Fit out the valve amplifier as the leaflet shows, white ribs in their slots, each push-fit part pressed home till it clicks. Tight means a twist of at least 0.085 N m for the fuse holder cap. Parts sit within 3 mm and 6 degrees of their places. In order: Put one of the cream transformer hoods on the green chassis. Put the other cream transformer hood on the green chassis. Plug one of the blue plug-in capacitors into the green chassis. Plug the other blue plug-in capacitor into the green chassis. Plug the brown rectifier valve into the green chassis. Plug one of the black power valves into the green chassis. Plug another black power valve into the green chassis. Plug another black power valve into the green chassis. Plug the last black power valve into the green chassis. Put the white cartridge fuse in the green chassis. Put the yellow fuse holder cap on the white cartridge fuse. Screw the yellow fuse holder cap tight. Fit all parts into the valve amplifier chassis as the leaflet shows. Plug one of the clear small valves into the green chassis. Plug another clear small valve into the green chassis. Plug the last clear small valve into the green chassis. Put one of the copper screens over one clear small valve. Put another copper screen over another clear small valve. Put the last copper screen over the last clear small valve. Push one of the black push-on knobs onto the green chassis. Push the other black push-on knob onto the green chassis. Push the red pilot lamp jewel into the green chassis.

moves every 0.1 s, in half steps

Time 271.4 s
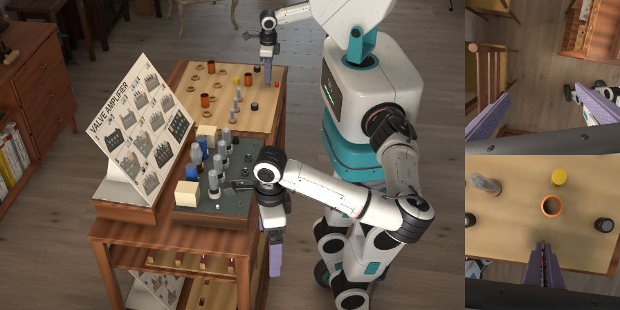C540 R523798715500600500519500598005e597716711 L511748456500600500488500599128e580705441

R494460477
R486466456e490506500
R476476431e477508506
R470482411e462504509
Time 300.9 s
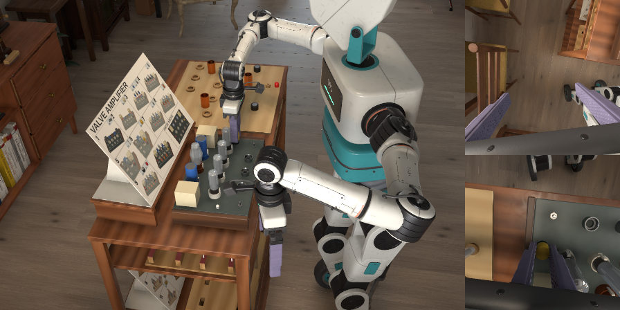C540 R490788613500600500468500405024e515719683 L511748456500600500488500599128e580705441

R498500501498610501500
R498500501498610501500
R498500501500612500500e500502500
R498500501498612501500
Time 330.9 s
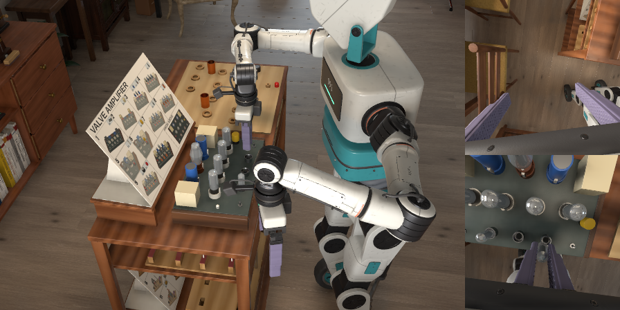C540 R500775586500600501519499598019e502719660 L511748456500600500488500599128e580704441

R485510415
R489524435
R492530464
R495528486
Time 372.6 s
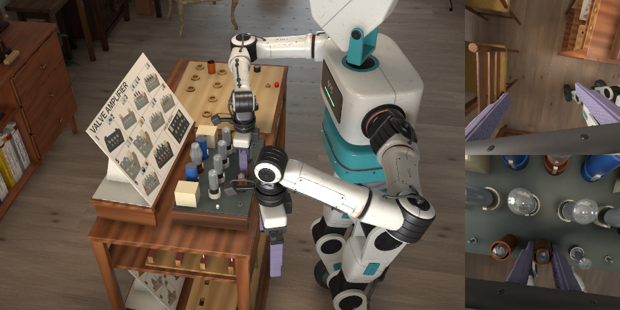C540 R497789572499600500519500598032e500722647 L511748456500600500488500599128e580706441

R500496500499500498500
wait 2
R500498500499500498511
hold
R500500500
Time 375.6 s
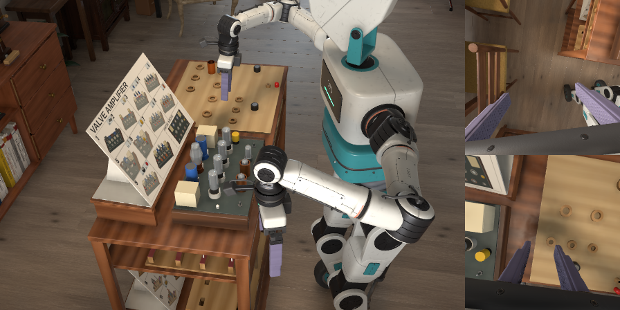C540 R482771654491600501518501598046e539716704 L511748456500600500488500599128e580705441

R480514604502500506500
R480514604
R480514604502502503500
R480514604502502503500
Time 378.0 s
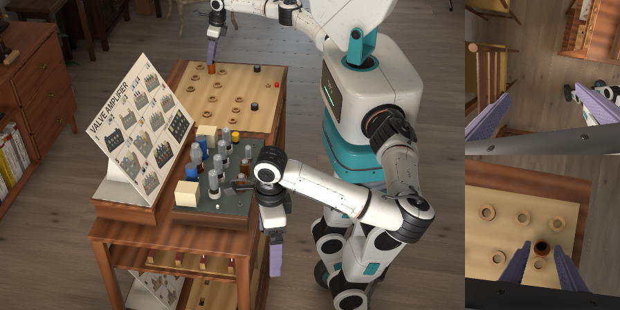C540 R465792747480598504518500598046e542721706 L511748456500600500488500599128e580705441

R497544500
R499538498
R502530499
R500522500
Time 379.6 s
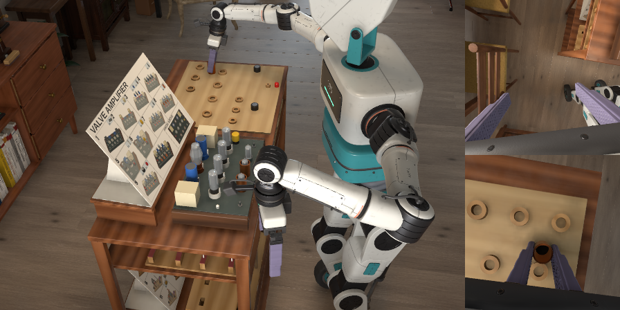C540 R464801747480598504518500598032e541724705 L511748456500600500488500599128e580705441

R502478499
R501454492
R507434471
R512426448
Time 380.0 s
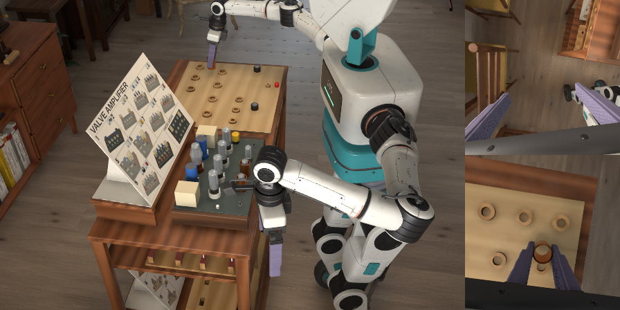C540 R465794745480598504518500598032e545721707 L511748456500600500488500599128e580705441

R518436424
R521454407
R523470396
R524480391
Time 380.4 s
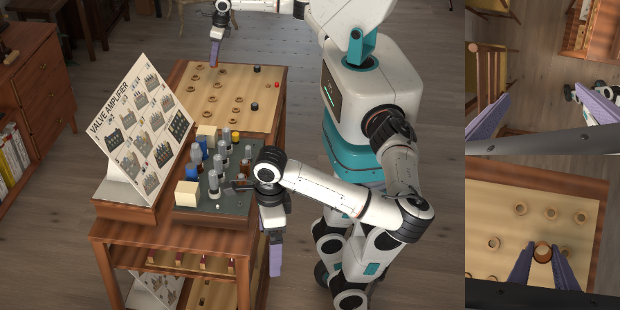C540 R469781725480598505519499598032e557718712 L511748456500600500488500599128e580705441

R524486391
R525490390497500500500
R525492390
R525492390
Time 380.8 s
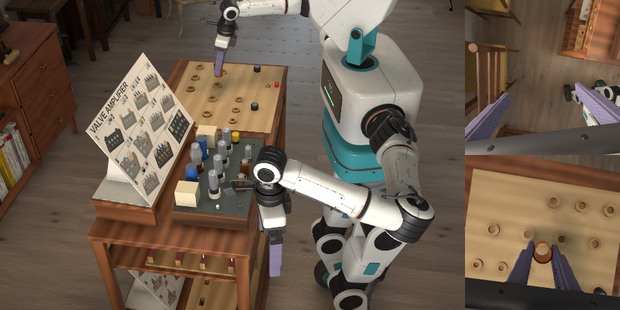C540 R475779702479598505519499598032e562716713 L511748456500600500488500599128e580705441

R524490388
R523490389
R523490389
R524490391
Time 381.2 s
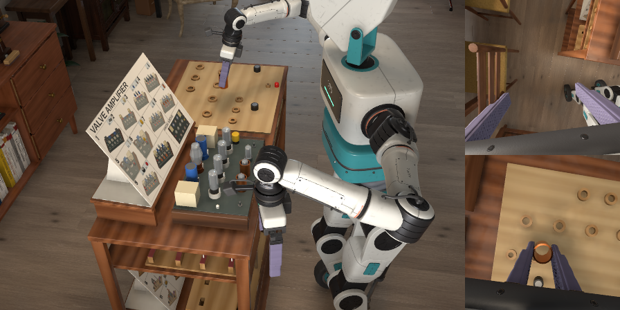C540 R479777681479598505519499598032e559717712 L511748456500600500488500599128e580705441

R525490390e455498488 Le498500501
R525490390e445496485
R524488391e436498479
R525490392e426500471
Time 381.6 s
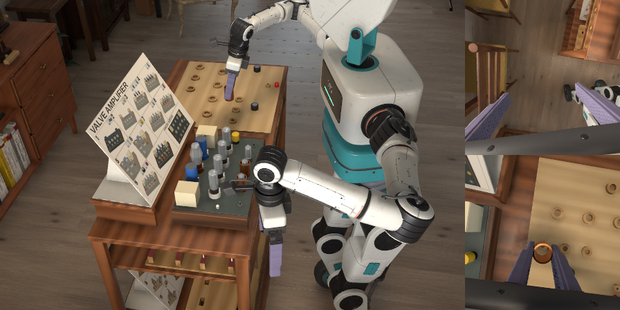C540 R485774657479598504519499598032e547717708 L511748456500600500488500599128e580706441

R524490391e420498463
R524490391e416496454
R524490391e417496441
R525488392e415494430
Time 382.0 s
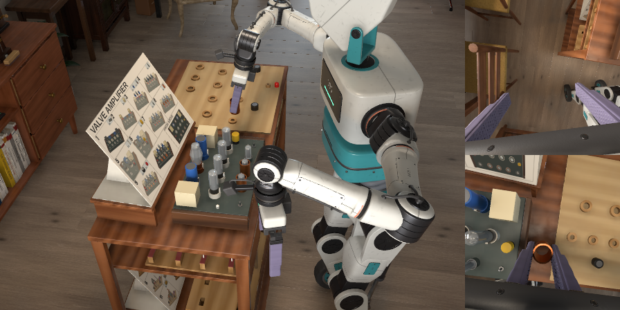C540 R490772631480598504519500598032e529716698 L511748456500600500488500599128e580705441

R525488392e417488424
R524488391
R524488391
R524490395
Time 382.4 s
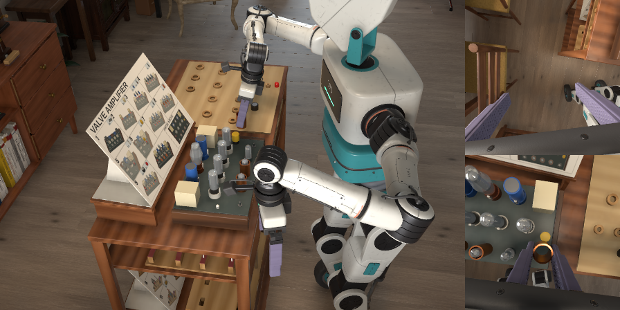C540 R496769607480598505519499598032e511714678 L511748456500600500488500599128e580706441

R522492406
R518494421e467480425
R512502448e483474451
R507508468e492480471
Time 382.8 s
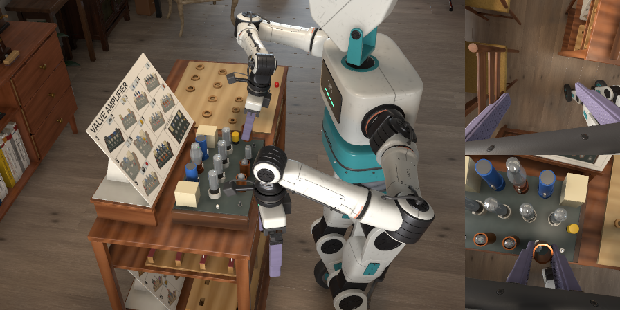C540 R500768590480598505519499598032e503710661 L511748456500600500488500599128e580706441

R502508486e498492490
hold
hold
hold
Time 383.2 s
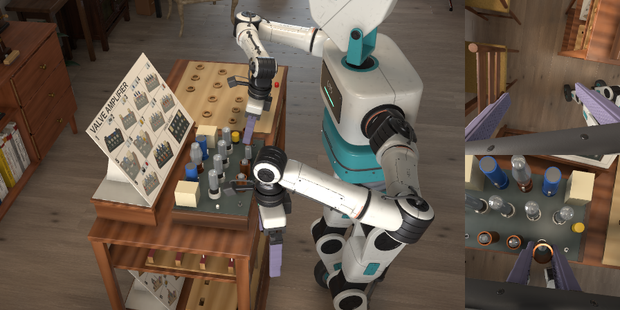C540 R500769588480598504519500598032e503709660 L511748456500600500488500599128e580706441

hold
R500508500
R501518502
R501530502
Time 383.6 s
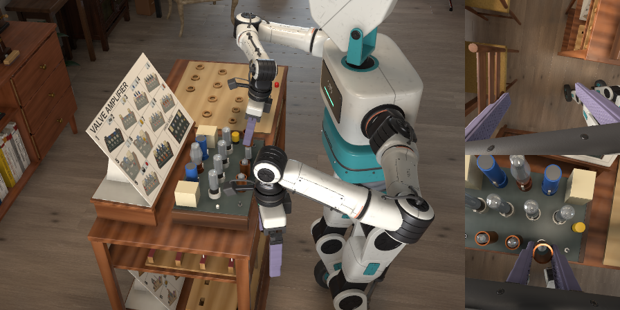C540 R500772589480598504519500598032e503710660 L511748456500600500488500599128e580706441

R500538500
R499542498
R502540499
R502534499
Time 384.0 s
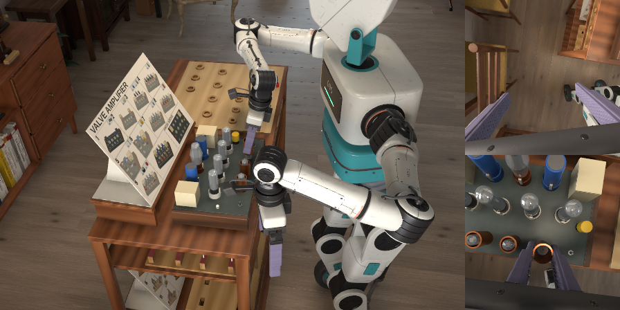C540 R500781589480598504519500598032e502715660 L511748456500600500488500599128e580706441

R500528500
R500522500
R500518500
R500510500
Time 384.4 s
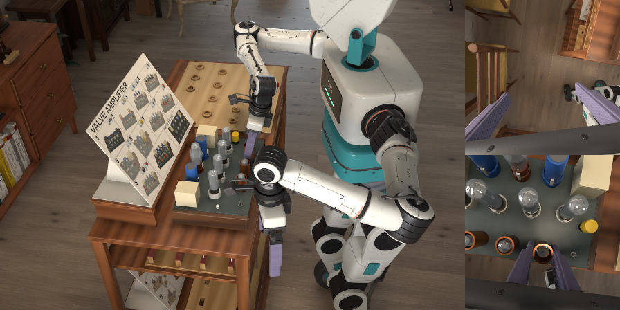C540 R500785589480598504519500598032e502718660 L511748456500600500488500599128e580706441

hold
hold
R498502501
hold
R497502502
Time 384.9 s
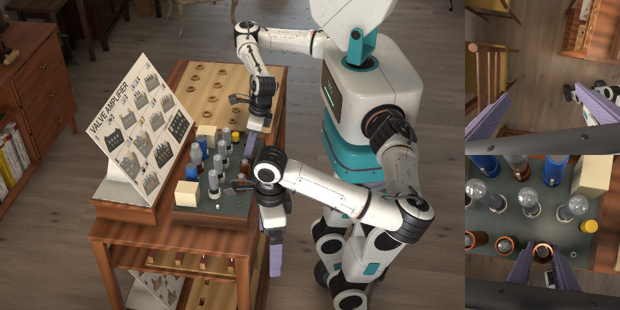C540 R500785589480598504519500598032e502718660 L511748456500600500488500599128e580706441

hold
hold
R500500500
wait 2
R502506499
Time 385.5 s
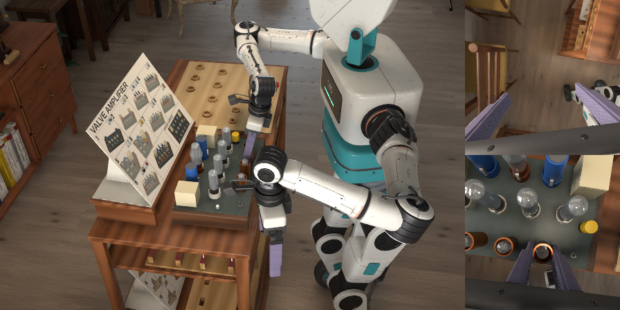C540 R500785589480598504519500598032e503718660 L511748456500600500488500599128e580706441

R502512499
R500514497
R499514498
R500518500
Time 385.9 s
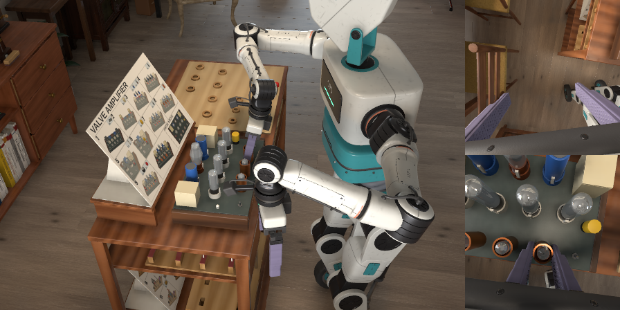C540 R500788589480598504519500598032e502719660 L511748456500600500488500599128e580706441

R500520500
R500526500
R500532500
hold
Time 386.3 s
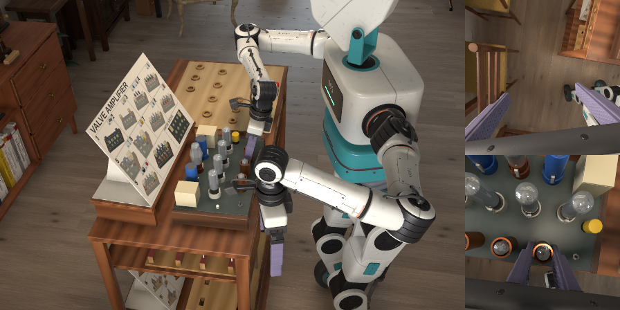C540 R500789589479598504519500598032e502720660 L511748457500600500488500599128e580706441

hold
R502518499
R502508499e500498500
R502500499e500494500
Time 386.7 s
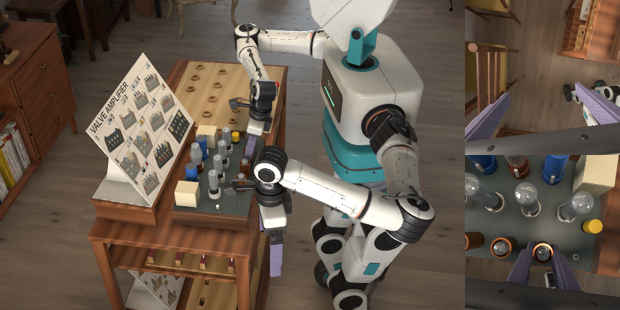C540 R500789589479598504519500598032e502720660 L511748457500600500488500599128e580706441

R502496499e500496500
Re500498500
hold
hold
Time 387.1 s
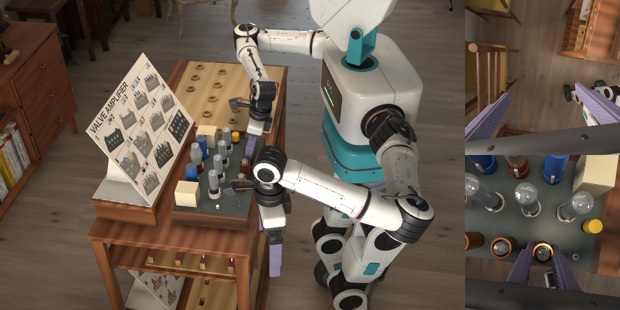C540 R500789589479598504519500598032e502719660 L511748456500600500488500599128e580706441

hold
R502498499499500498511
hold
R502500499
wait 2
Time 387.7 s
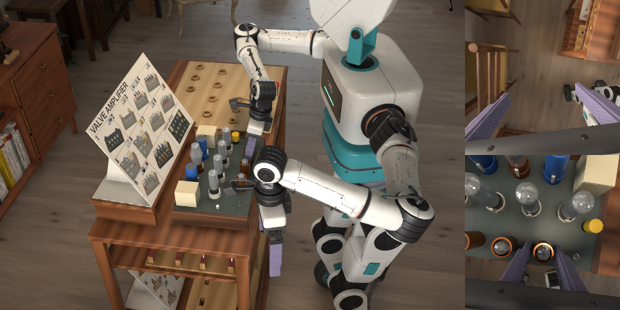C540 R500789589479598504519500598043e502719660 L511748456500600500488500599128e580705441

hold
hold
R500500500
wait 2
R500480500
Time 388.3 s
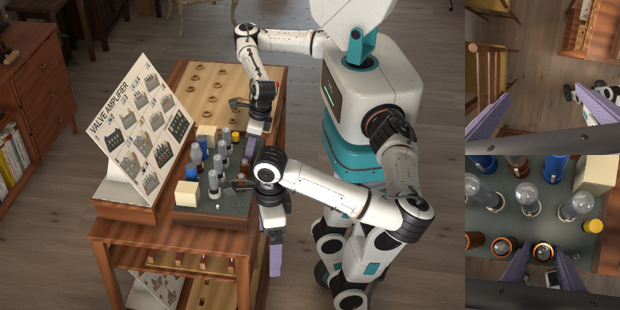C540 R500789589480598504519500598043e503719660 L511748456500600500488500599128e580706441

R500456500
R501432504
R501418512
R502420528
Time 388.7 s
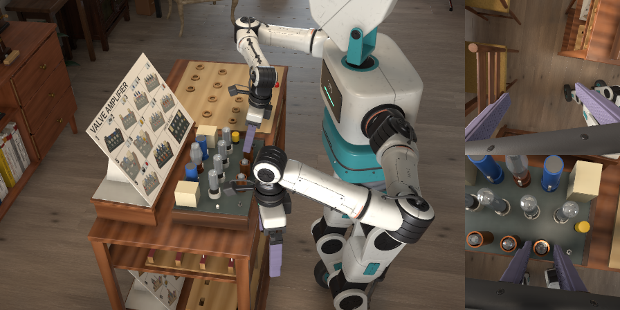C540 R500775590480598503519501598043e503713661 L511748456500600500488500599128e580706441

R504436548500500497500e522462546
R506464571501500494500
R507488588500500493500
R509512596500500493500
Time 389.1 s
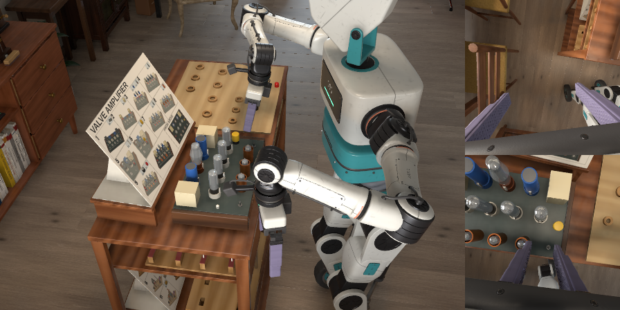C540 R501766604483598503519500598043e510709676 L511748456500600500488500599128e580706441

R510528598500500493500
R510538598500500493500
R510540598500500493500
R510540598500500493500
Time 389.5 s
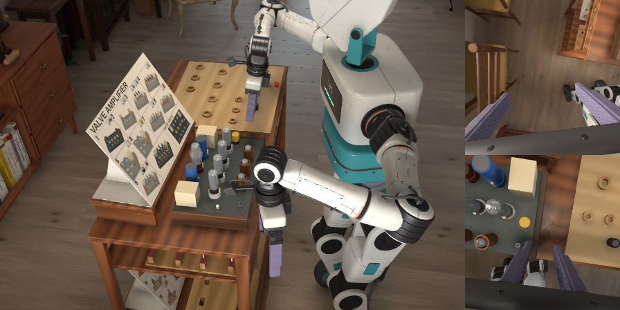C540 R504773625488599502518501598043e528715697 L511748456500600500488500599128e580706441

R510540598500500493500
R509540596500500493500
R509540596501500494500
R510540598501500494500
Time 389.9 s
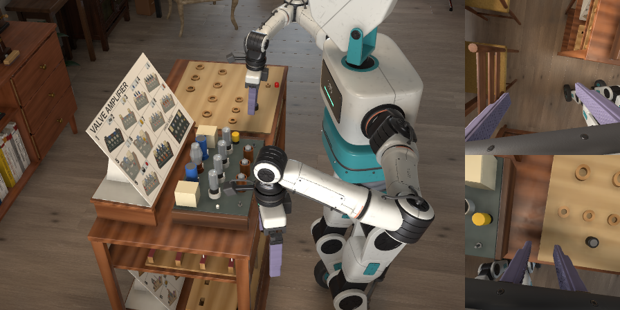C540 R506782646493600501518501598043e550718709 L511748456500600500488500599128e580706441

R510540598500500493500
R509538596500500493500
R508538592501500494500
R507534580501500494500
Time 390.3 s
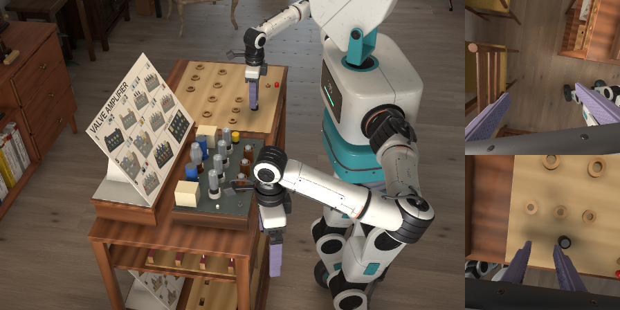C540 R508791667498600500518500598043e567716714 L511748456500600500488500599128e580706441

R507530566
R505526543
R504520524
R500512510
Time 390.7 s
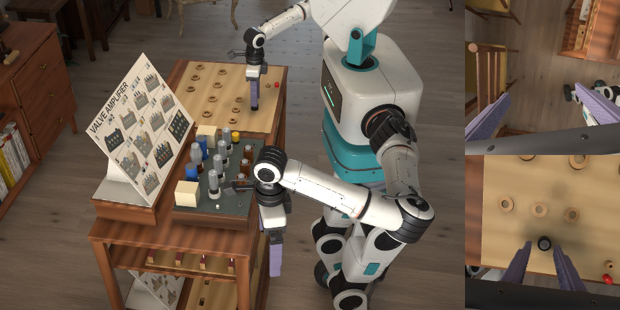C540 R509797677500600500518500598043e573715714 L511748456500600500488500599128e580706441

hold
hold
hold
R500498500499500498500
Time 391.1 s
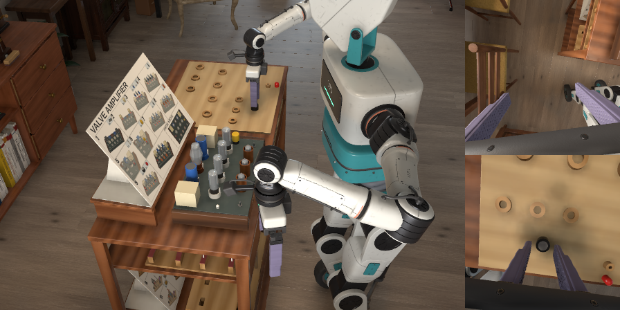C540 R509797678499600500518500598043e573715714 L511748456500600500488500599128e580706441

hold
R500510500
R498528501
R498536501
